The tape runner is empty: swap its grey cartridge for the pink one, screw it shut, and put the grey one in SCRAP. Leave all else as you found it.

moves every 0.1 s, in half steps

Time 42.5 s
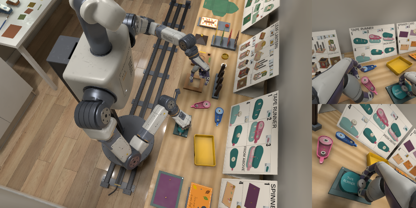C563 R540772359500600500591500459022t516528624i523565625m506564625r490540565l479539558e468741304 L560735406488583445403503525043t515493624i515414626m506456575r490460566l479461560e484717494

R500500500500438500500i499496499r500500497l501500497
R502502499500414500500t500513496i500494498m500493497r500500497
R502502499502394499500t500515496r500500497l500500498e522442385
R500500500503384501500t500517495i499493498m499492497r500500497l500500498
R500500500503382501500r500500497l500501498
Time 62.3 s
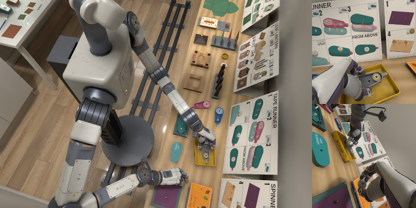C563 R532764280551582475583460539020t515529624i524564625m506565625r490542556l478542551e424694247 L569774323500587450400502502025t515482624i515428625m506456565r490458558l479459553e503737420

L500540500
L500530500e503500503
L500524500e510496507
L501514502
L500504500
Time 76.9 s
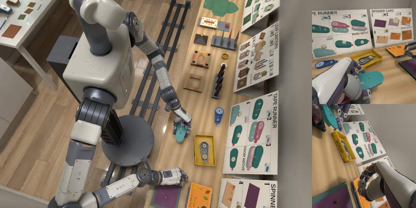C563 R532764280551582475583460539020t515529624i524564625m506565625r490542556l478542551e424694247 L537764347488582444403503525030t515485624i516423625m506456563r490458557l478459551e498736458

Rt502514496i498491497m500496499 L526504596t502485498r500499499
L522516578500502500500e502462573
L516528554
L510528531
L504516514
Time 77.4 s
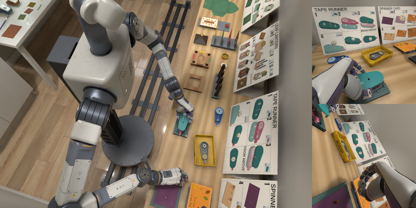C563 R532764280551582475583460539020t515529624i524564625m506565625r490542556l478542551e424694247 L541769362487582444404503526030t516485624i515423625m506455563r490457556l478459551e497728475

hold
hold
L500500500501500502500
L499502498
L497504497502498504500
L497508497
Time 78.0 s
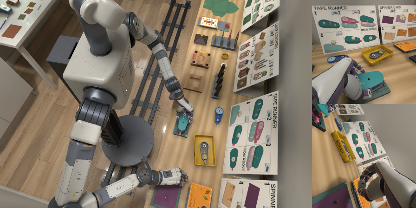C563 R532764280551582475583460539020t515529624i524564625m506565625r490542556l478542551e424694247 L541770362486582445403502526030t516485624i515423625m506455563r490457556l478459551e497728475

L499510498
L500510500
L500510500
L500510500
L500512500
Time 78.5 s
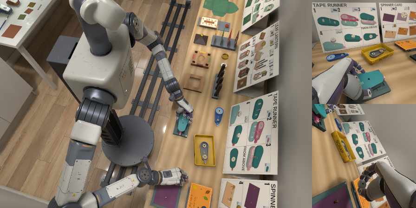C563 R532764280551582475583460539020t515529624i524564625m506565625r490542556l478542551e424694247 L541772362486582445403501526030t516485624i515423625m506455563r490457556l478459551e497729474

L500510500
L500510500
L500510500
L500512500
L500510500
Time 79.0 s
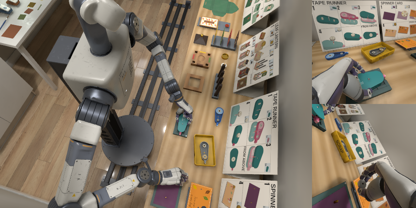C563 R532764280551582475583460539020t515529624i524564625m506565625r490542556l478542551e424694247 L540775362486582445403501526030t516485624i515423625m506455563r490457556l478459551e496729474

L500510500
hold
Lt502485498i500513498
hold
hold
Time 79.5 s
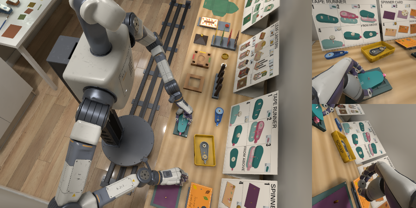C563 R532764280551582475583460539020t515529624i524564625m506565625r490542556l478542551e424694247 L540776362486582445403501526030t517485624i514423625m506455563r490457556l478459551e495730473

Lt501493499i501506499
L500500500t499500500i501500500
Lt500502500i501498500
Lt499504500i500496500
Lt499505500i500494500m500501503r500501502l500501502
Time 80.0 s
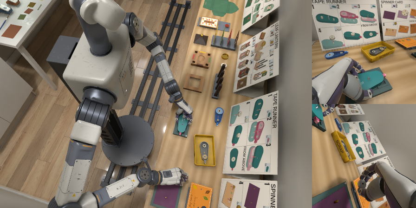C563 R532764280551582475583460539020t515529624i524564625m506565625r490542556l478542551e424694247 L540776362486582445403501526034t517488624i515421625m506455563r490457556l478459551e495730473

Lm500500506r500501504l501503503
Lt499501500i500498500m500501507l501501505
Lm500500506r500501506l500501503
Lm500500505l500500502
R502490514497494503500 L500482500r500501505l500500502
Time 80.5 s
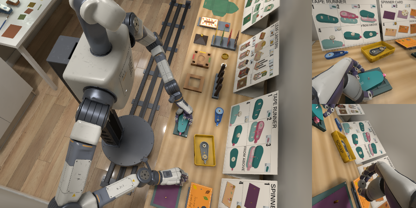C563 R532764280551582475583460539020t515529624i524564625m506565625r490542556l478542551e424694247 L540776362486582445403501526039t515490624i515416625m506456572r490459563l478461556e495730473

R506474537494484511500 L501454502r500500502
R510468566489472518500 L508434518m500500501r500500502l501500502
R512478589485464524500e561492485 L523432547e529452549
R511490602485456529500e565516497 L536446569l500500502
R511494602485450531500e570522499 L540466579l500500501
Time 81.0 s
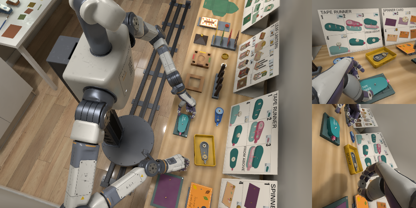C563 R534760297543587478576478562020t515529624i524564625m506565625r490542556l478542551e437691243 L544762370487582445403501525039t515490624i515416625m506456574r490460566l479461559e500721482

R512496594487446530500e580522503 L537480578500500500500
R510498590488440532500e594518508 L537484578500498500500
R512498589489436534500 L539484577
R512496595490428535500 L541486580
R514498603492422536500 L542488584501498497500
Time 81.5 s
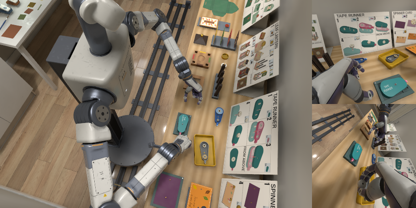C563 R536759321527595486536503593020t515529624i524564625m506565625r490542556l478542551e462696246 L554758390487582445403501525039t515490624i515416625m506456574r490460566l479461559e500706496

R514496610496420535500 L538488579
R516496613500422533500 L533488568
R513500612502428528500 L524492548
R513506606504440523500 L513496523
R510518590506450517500t501514495i499492497
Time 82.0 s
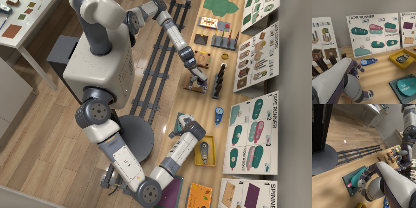C563 R539760349507600496471506596020t515529624i524564625m506565625r490542556l478542551e495703266 L561755404489583445403502524039t515490624i515416625m506456574r490460566l479461559e499694503

R508532567505458515500
R504542538505470511500
R502540514
R499532503
hold
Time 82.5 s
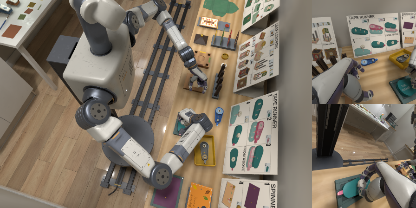C563 R540768359500600500451500587020t514530624i524564624m506565625r490542556l478542551e502708279 L561755404489583445403502524039t515490624i515416625m506456574r490460566l479461559e499694503

R500504500
hold
L500500500
R500500500499500498500
R499500498503500492500
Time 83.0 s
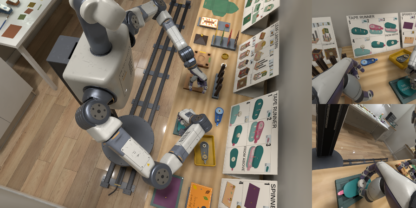C563 R540769359500600500451500587020t514530624i524564624m506565625r490542556l478542551e502709279 L561755404489583445403502524039t515490624i515416625m506456574r490460566l479461559e499694503

R498500496508500488500
R498502496507500490500
R499504498
R500506500t503513497m501495498
R502510499
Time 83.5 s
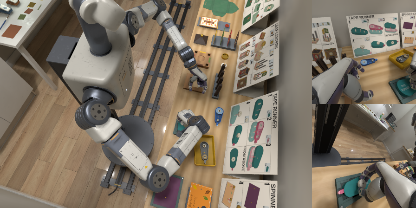C563 R540769358506600504451500587020t514530624i524564624m506565625r490542556l478542551e500709277 L561755404489583445403502524039t515490624i515416625m506456574r490460566l479461559e499694503

R500510500
R500510500
R500510500
R500510500
hold
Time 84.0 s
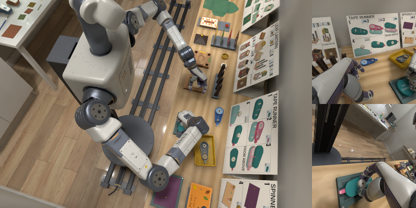C563 R540772358506600504451500587020t515529624i524564624m507565625r490542556l478542551e499710277 L561755404489583445403502524039t515490624i515416625m506456574r490460566l479461559e499694503

hold
hold
R501502502499538498500
R499502503499574498500
R497502499500580500500
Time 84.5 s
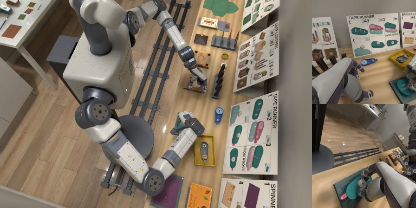C563 R540772359507600501480501598020t515529624i524563624m507564625r490542556l478542551e495711274 L561755404489583445403502524039t515490624i515416625m506456574r490460566l479461559e499694503

R498502501502570499500
R500502500500576500500e448526482
R499502503500590500500
R499502503500604500500
R499502503499612498500t503515496
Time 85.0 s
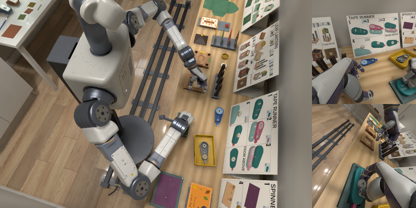C563 R539772359505600496553501585020t514529624i524563624m507565625r490542556l478542551e481719271 L561755404489583445403502524039t515490624i515416625m506456574r490460566l479461559e499694503

R501502502499616498500
R501502502499618498500
R501502502500620500500
R503502501498622501500
R503502501498620501500
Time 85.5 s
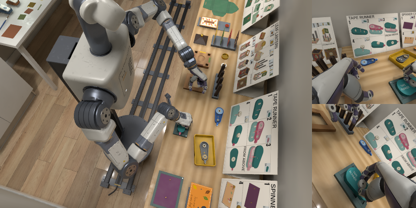C563 R540772359499600494600501499020t515529624i524563624m507565625r490542556l478542551e466739294 L561755404489583445403502524039t515490624i515416625m506456574r490460566l479461559e499694503

R503502501497620499500
R500502500497592499500e500520607
R500502500496546502500
hold
R499502498498502501500t505515496i498493498m499495498
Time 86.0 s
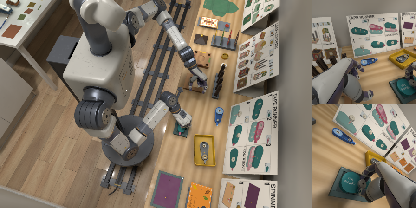C563 R540772359496600494586500450020t515529624i524563624m507565625r490542556l478542551e465744315 L561755404489583445403502524039t515490624i515416625m506456574r490460566l479461559e499694504

hold
R500502500
Rt502510497i499494499m500497499
R500502500500496500500t500503500i500498500m500499500
R500502500500484500500t500499500i500501500m500501500
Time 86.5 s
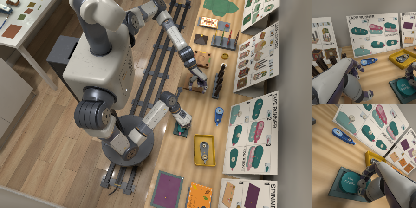C563 R540772359497600494587500451021t516528625i524564625m506565625r490542556l478542551e465744314 L561755404489583445403502524039t515490624i515416625m506456574r490460566l479461559e499694504

R500500500501456502500t500497500i500503500m500504500
R500500500503426501500t500494500i500505500m500506500r500500501
R499498498502402499500t499493500i500507500m501507500r500498503l500500503e506470381
R499496498504388498500i500504500m501504500r500498506l501498505
R499494498503382501500t499498499r500499504l501498506
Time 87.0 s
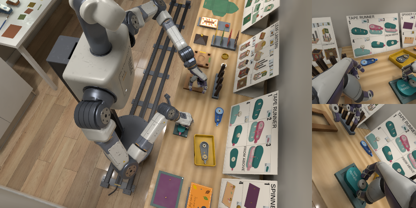C563 R540772359501600494597500523036t515521625i524572625m507573625r490540561l478541555e466738293 L561755404489583445403502524039t515490624i515416625m506456574r490460566l479461559e499694504

R499494498503380503500t499500500
R499496498503382503500r500500502
R501498497505386502500i500501500l500500502
R501498497505390502500r500500502
R503498497503392503500r500500502l500499501
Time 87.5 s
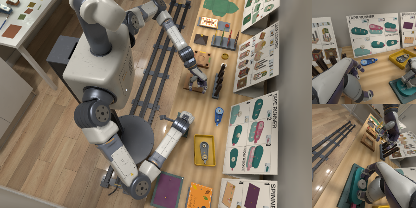C563 R539772359504600497534501594036t515521625i524572625m507573625r490541564l478540559e482719271 L561755404489583445403502524039t515490624i515416625m506456574r490460566l479461559e499694503

R504498498502392504500r500500502
R504498500502388504500r500500502
R503498501502386504500
R501498502502382504500
R501498502500380504500e584474583
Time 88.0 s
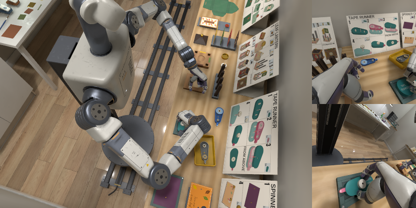C563 R540772358503600501441501581036t515521625i524573625m507573625r490540566l478539559e501710279 L561755404489583445403502524039t515490624i515416625m506456574r490460566l479461559e499694503

R501498502497378503500
R501496502497378503500e577460593
R501498502496380502500
R503496501496408502500
R500498500498452501500
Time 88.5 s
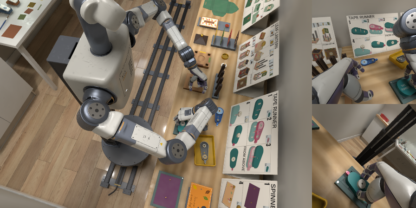C563 R540771359500600500400500503036t515521625i524573625m507573625r490540566l478539559e517703300 L561755404489583445403502524039t515490624i515416625m506456574r490460566l479461559e499694504

hold
hold
hold
R501502502498500501500t500508500i500495501m500493501
R500504504t500511500i500490501m500489501
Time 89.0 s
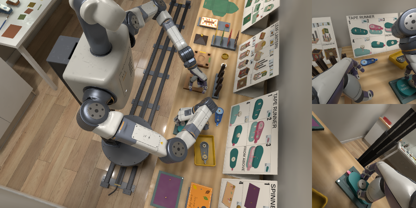C563 R540772359500600500400500501029t515525625i524570626m507569626r490540566l478539559e518702301 L561755404489583445403502524039t515490624i515416625m506456574r490460566l479461559e499694503

R499504503499500503500t500506500i500490500m500495500
R498502501501502502500m500495500
R500502500500512500500t501506498i499498499m499497498r500500499l501500500
R500502500500526500500t501512497i499497499m499495498r500500497l501501497e494500483
R502502499500544500500t501513496
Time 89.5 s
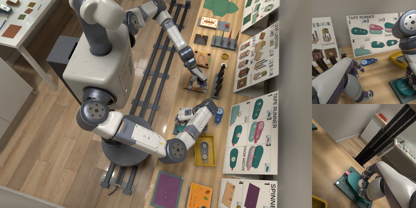C563 R540772359500600500401500513021t514529624i524565626m506564625r490540564l479540557e517703301 L561755404489583445403502524039t515490624i515416625m506456574r490460566l479461559e499694504

R500502500500562500500i499495498m500495498r500500497
R497502499500584500500m500494498r500500497l501500498
R497502499500604500500t501511497l500500498
R499502498502616499500t502513497i499494499r500500497l500500498e435520409
R499500498502620499500t502515496m500493498l500500498
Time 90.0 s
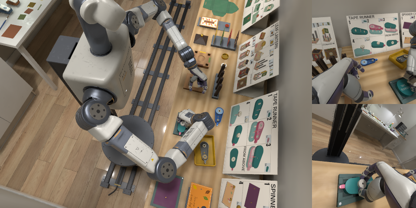C563 R540772359499600500443500582020t514529624i524564625m506564625r490540560l479540554e507707284 L561755404489583445403502524039t515490624i515416625m506456574r490460566l479461559e499694503

R499500498500616500500t502517495i499493498r500501497l500501498
R497502499500614500500m500492497l500501498
R498502501501610497500t503516496r500501498l500501498e426524448
R497502499501602497500r500501498
R497502499500600500500
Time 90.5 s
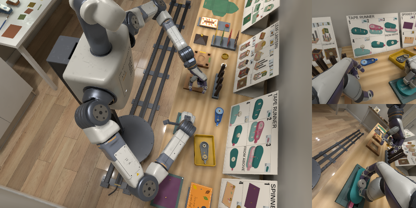C563 R540772358499600500533500594020t514529624i524564625m506564625r490542556l478541551e489712269 L561755404489583445403502524039t515490624i515416625m506456574r490460566l479461559e499694504

R498502501500600500500e428558511
R498502501499606498500
R498502501499612498500
R500502500499616498500
R500502500497620499500
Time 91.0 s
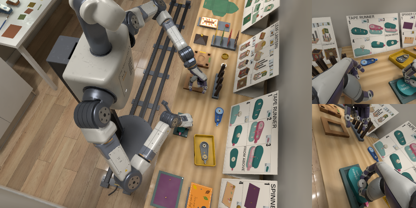C563 R539772358500600502596500528020t514529624i524564625m507564625r490542556l478541551e471730279 L561755404489583445403502524039t515490624i515416625m506456574r490460566l479461559e499694503

R500502500497620499500
R500502500497620499500e477558638
R500502500496606500500
R500500500496566502500
R500500500496526502500
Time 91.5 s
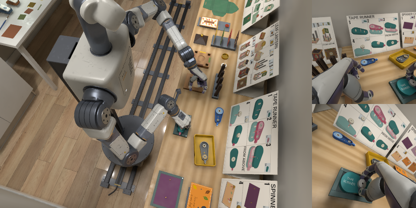C563 R539772359500600501587500450020t514529624i524564625m507564625r490542556l478541551e465743307 L561755404489583445403502524039t515490624i515416625m506456574r490460566l479461559e499694504

Rr500501499l500501500
Rt503511497i499495499m500494498
hold
Rt502510497i499495499m500495498
R500502500500498500500t500505499i500498499m500498499
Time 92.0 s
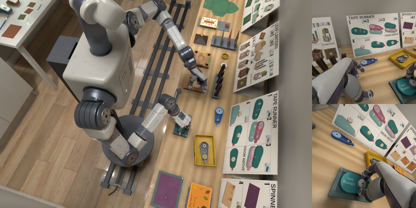C563 R539772358500600500586500450021t515529624i524565625m507564625r490543555l478542551e465743308 L561755404489583445403502524039t515490624i515416625m506456574r490460566l479461559e499694504

R500502500500492500500t499500500i500500499m500501500
R500500500500468500500t500498500i500503500m500503500
R500498500500438500500t500496500i500504500m500504500e507480424
R502498499500410500500t500493500i500507500m500508500r500499502l501498502
R501496497502394499500i500505500m500506500r500498506l500499503
